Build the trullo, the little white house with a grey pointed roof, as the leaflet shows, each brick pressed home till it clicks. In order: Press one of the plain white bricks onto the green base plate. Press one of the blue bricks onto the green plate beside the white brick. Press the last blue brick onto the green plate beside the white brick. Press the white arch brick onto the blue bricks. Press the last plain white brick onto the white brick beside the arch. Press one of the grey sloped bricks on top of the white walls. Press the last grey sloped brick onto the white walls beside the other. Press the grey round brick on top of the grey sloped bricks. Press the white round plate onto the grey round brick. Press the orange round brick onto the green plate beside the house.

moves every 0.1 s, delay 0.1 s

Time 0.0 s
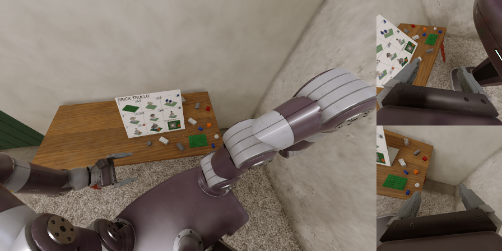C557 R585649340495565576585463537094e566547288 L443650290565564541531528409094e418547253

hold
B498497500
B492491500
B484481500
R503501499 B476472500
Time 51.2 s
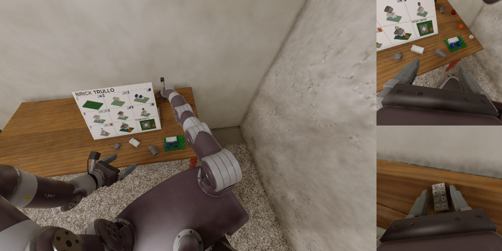C557 R448693443462569561585501552052e496633347 L432652297531567568591500459094e423546248

R501500500500500500460
R500500499500500500490
R499495498500499500490e498477505
R501487495500499500490e496451509
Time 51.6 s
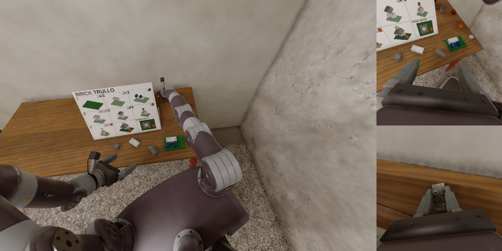C557 R448693443462570561585501552030e496633347 L432652297531567568591500459094e423546248

R507479489500498501500
R514475480500496500500
R521476473500493499500e517459485 Le500500501
R526482465500489500500
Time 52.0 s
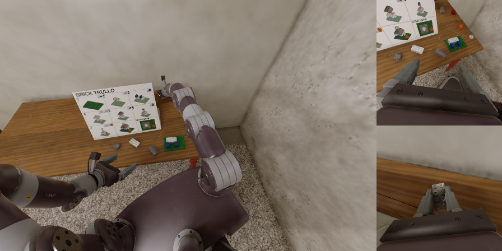C557 R452685438460569560583500556030e496610350 L432653297531567568591500459094e423547249

R531486457500485500500
R535486454500482500500
R533490455499481500500
R530492456499482500500
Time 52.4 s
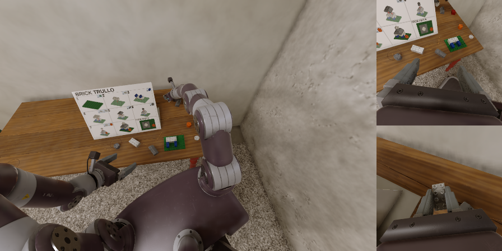C557 R465678422448569551570499572030e508601338 L432652297531567568591500459094e422546249

R527493454499482500500
R523494450499481500500
R519496447499481500500
R514498445499481500500e513482484 Le500500499
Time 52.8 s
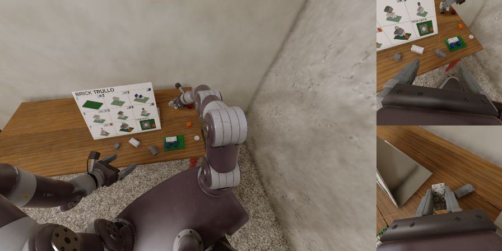C557 R476675402437569536549499587030e519593329 L432652297531567568591500459094e423546249

R509499444499481500500e509478489 Le500500499
R504500443499482500500
R500502443499483500500
R497503443499483501500
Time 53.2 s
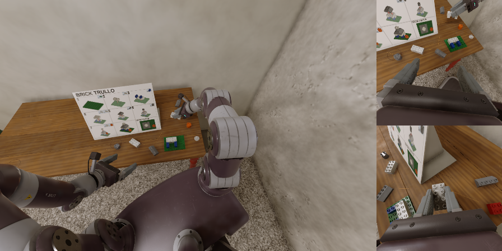C557 R479676378431570519526499597030e523586321 L432653297531567568591500459094e423547249

R495503443499484501500
R494503443499484500500
R494504443499484500500
R494506447499485500500
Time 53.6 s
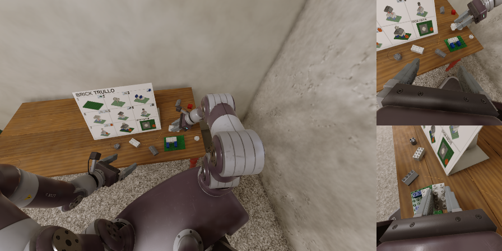C557 R478677354428570503503499600030e523582313 L432653297531567568591500459094e423547249

R495509455499487500500
R497513470500491500500
R499515484500495501500
hold
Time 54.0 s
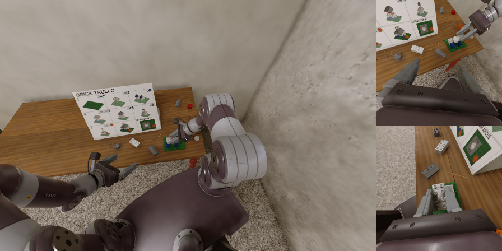C557 R476682338429570492488499599030e522580311 L432653297531567568591500459094e423547249

R500503499
hold
hold
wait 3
R498502499499500499500e498500504
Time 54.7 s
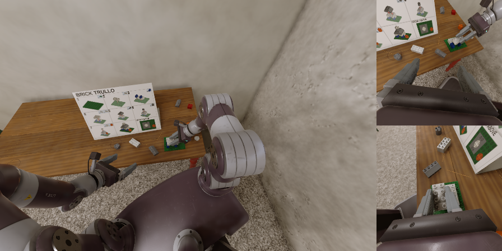C557 R476683337428569491487499599030e522582312 L432653297531567568591500459094e423547249

R496503499e496500506
R496503499e496501506
R496503499499500500500e497501506
R498504499e498501507 Le500500499
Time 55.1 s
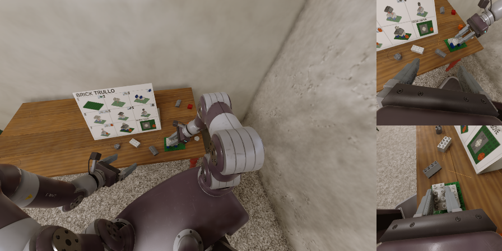C557 R475685337429570490487501599030e521582314 L432654297531567568591500459094e422547249

R499504500e499502506
R500504500e499501506 Le501500498
R500504500e499502506
R501504499498500500500e499501508 Le500500499
